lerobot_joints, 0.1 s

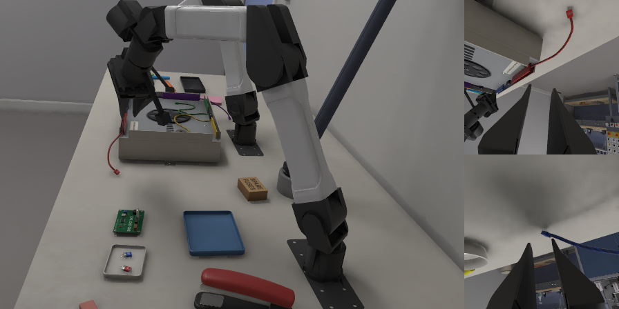R joints -48 20 106 22 74 -20, 375 -606 32, 54 -21 -81, 39 92 3, 26. L joints 47 28 69 45 76 -18, 389 -92 147, 22 -60 -77, 94 35 0, 26. Camera 403 918 489, -23 -89 -39, -97 20 10
{"right_j1.pos": -48.2, "right_j2.pos": 19.9, "right_j3.pos": 105.8, "right_j4.pos": 22.0, "right_j5.pos": 74.5, "right_j6.pos": -20.2, "right_grip.pos": 34, "left_j1.pos": 46.7, "left_j2.pos": 28.5, "left_j3.pos": 69.0, "left_j4.pos": 45.1, "left_j5.pos": 75.6, "left_j6.pos": -17.8, "left_grip.pos": 35}

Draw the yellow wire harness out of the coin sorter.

{"right_j1.pos": -48.2, "right_j2.pos": 19.9, "right_j3.pos": 105.8, "right_j4.pos": 21.6, "right_j5.pos": 74.9, "right_j6.pos": -20.3, "right_grip.pos": 34, "left_j1.pos": 46.7, "left_j2.pos": 28.5, "left_j3.pos": 69.0, "left_j4.pos": 45.1, "left_j5.pos": 75.6, "left_j6.pos": -17.8, "left_grip.pos": 35}
